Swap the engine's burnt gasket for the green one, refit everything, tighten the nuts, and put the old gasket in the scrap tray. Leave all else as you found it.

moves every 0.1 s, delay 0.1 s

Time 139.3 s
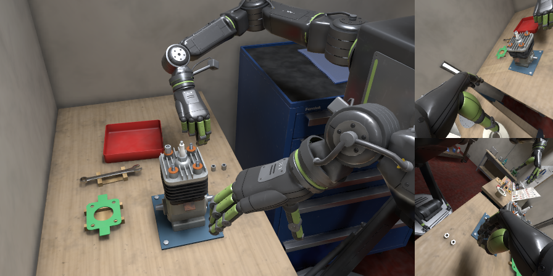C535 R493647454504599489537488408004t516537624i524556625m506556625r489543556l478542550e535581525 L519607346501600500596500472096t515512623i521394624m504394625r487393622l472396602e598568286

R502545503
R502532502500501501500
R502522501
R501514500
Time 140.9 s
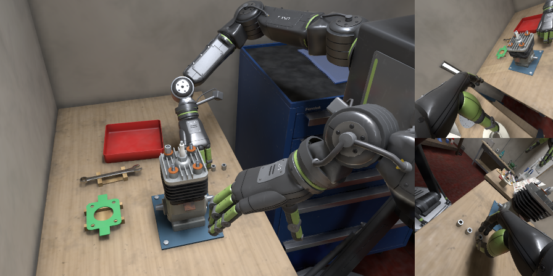C535 R493668456502599489530489405021t516529624i524565625m506565625r490542558l478540552e533585523 L519607346501600500596499472096t515512623i521394624m504394625r487393622l472396602e598568286

R496461495501528500500r500498506l501500506
R495461494500536500500r500499505
R495464494500536500500
R495468494500532499500r500500502l500500502
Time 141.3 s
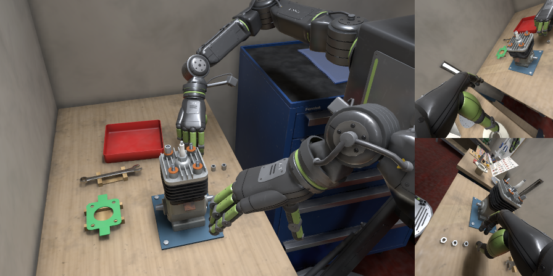C535 R491651455497599489486489402023t516528624i524566625m506566625r490540564l479539558e544581531 L519607346500600500596500472096t515512623i521394624m504394625r487393622l472396602e598568286

R495470494500530499500
R495471495500530499500
R495471495500530500500
R495471495501530500500
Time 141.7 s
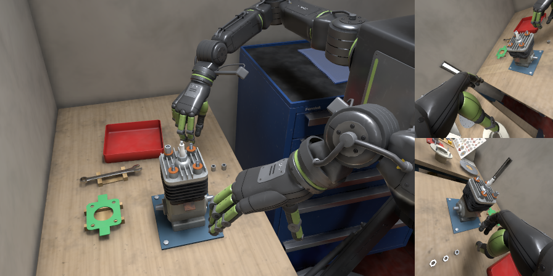C535 R489640453495599490449489415023t516528624i524566625m506566625r490540566l479539560e551579534 L519607346501600500596499472096t515512623i521394624m504394625r487393622l472396602e598568286

R495469494501533499500
R493466494500536499500
R492466492500539500500
R493470488500542500500e457491476 Le500501500
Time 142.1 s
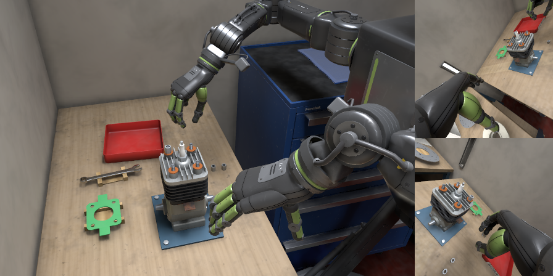C535 R486624450492600495411491455023t516528624i524566625m506566625r490540566l479539560e549579533 L519607346501600500596500472096t515512623i521394624m504394625r487393622l472396602e597568286

R493477484500544500500e445485462
R493486480500545500500e440483450
R495493478500545499500
R496494477501545498500e449485435
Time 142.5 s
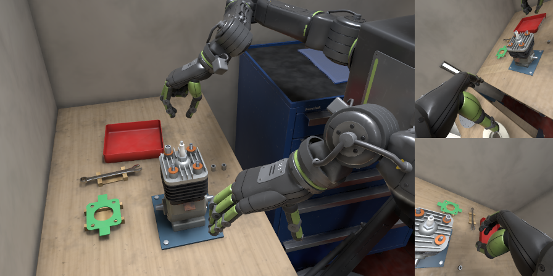C535 R483616443491600499402492519023t516528624i524566625m506566625r490540566l479539560e527574518 L519607346501600500596499472096t515512623i521394624m504394625r487393622l472396602e597568286

R495494477501544498500e460477433
R495495477501544499500e472467435
R495494478500545499500e482465437
R495492478500545500500e490468440
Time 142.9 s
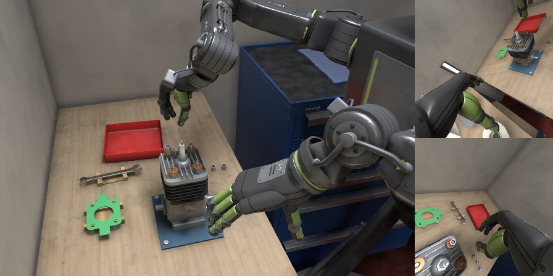C535 R480614433495600504435494576023t516528624i524566625m506566625r490540566l479539560e510564491 L519607346501600500596499472096t515512623i521394624m504394625r487393622l472396602e597568286

R494493478500544500500e496473443
R494494479499544500500e500479446
R495497481499540500500e502486453
R496504485499532500500e502494462
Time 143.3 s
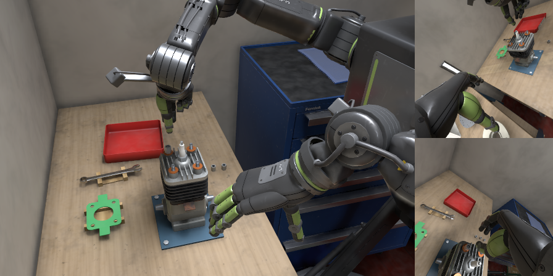C535 R478612423499600505497495600023t516528624i524566625m506566625r490540566l479539560e508551466 L519607345500600500596500472096t515512623i521394624m504394625r487393622l472396602e598568286

R497513491499521500500e501501474
R499521498499509500500e500503484
R501523501e499504491
R502519501e498507495
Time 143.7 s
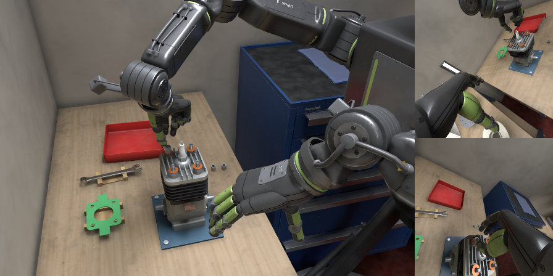C535 R476619419501600504524496597023t516528624i524566625m506566625r490540566l479539560e509550453 L519607345501600500596500472096t515512623i521394624m504394625r487393622l472396602e598568286

R501514501e498507497
R501509501500500500500
R501504501
hold
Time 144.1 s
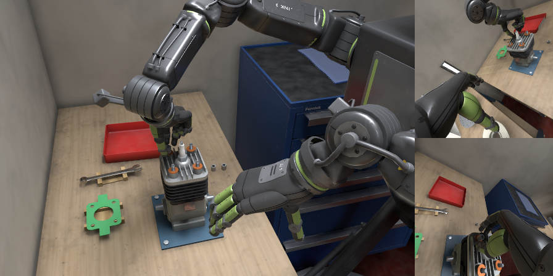C535 R477625419501600504523496597023t516528624i524566625m506566625r490540566l479539560e508552452 L519607345500600500596500472096t515512623i521394624m504394625r487393622l472396602e598568286

R501500501
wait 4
R501498501
hold
hold
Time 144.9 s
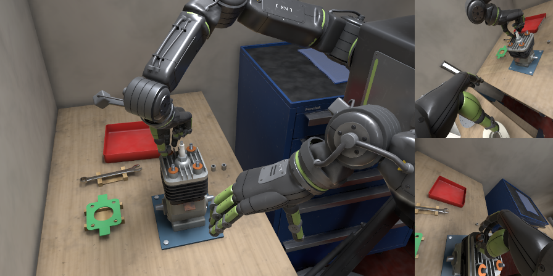C535 R477625419501600504523496597023t516528624i524566625m506566625r490540566l479539560e508552452 L519607345500600500596500472096t515512623i521394624m504394625r487393622l472396602e598568286

hold
R501499501500499500500t499504500i500495500m500496500
hold
R501499501499499500500i500495500m500496500
R501499501499496500500t500503500i500495500m500496500
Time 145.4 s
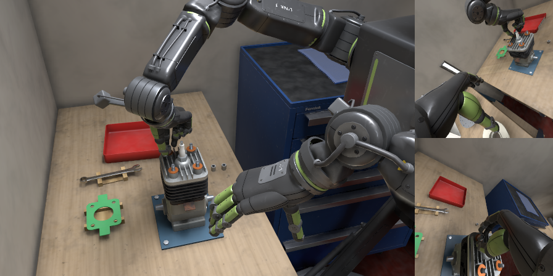C535 R477625419501600504523495597017t515531624i524563625m506563625r490540566l479539560e508552452 L519607345500600500596500472096t515512623i521394624m504394625r487393622l472396602e598568286

R501499501498487500500t500503500i500495500m500496500
R501499501497476501500t500503500i500495500m500496500
R501499502495462500500t500504500i500494500m500496500
R501499502495451499500t500499500i499499499m500496500e506485531
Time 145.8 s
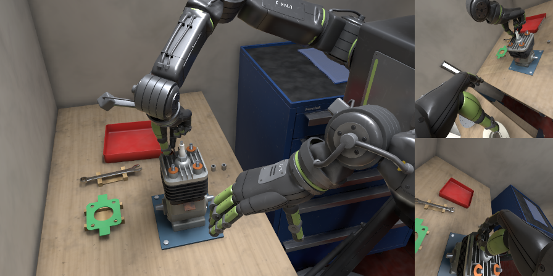C535 R476625419499600502503498600010t515533624i524557626m506559625r490540566l479539560e509550455 L519607345501600500596500472096t515512623i521394624m504394625r487393622l472396602e598568286

R501499502495447498500t500501500i499498499m501500500e505493539
R500499502496446498500t501508497i499496498m500498498r500500499l500500499
R500499501498446499500t501516494i498491497m500496497r500500497l501500497e504510549
R500499500499446500500t501521492i498490496m499493496
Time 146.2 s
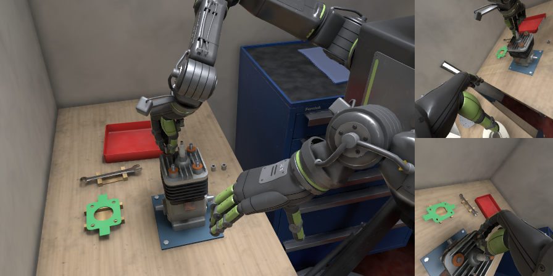C535 R477625419503600495431505572008t515533624i524556625m506557625r490540566l479539560e511547472 L520607346500600500596500472096t515512623i521394624m504394625r487393622l472396602e598568286

R500499501500446501500t500519493i497489496r500500497
R501498501500446502500m500494498r500500497l501500498
R501498500500447503500l501500498e515524549
R500498501499449504500t498516494r500500497l500500498
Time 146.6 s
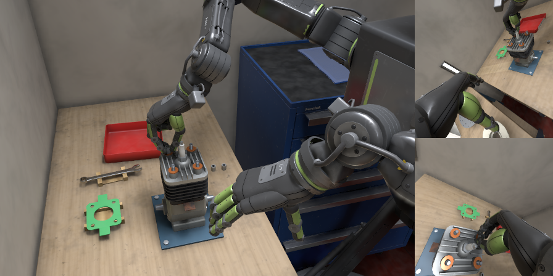C535 R477625419504600499400504498003t518537623i524556625m505555624r490540562l479539556e515553494 L520607346500600500596500472096t515512623i521394624m504394625r487393622l472396602e598568286

R500498501498455505500t497516494r500500497l500500498
R501499501497462504500
R501499501497465503500r500501497l500501498
R500499501497467503500
